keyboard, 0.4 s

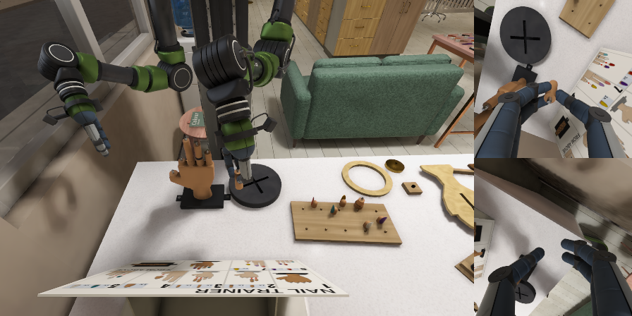R -393 411 483, 12 98 -17, -55 21 81, 25, tips 0 -22 146, 12 21 147, -12 21 147. L -8 378 341, 0 100 4, 37 4 -93, 4, tips 0 11 143, 12 -11 146, -12 -11 145. Camera 584, -2 69 72, 100 3 0

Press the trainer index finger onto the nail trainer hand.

L> a82 r56 w33 e8 j1 x4
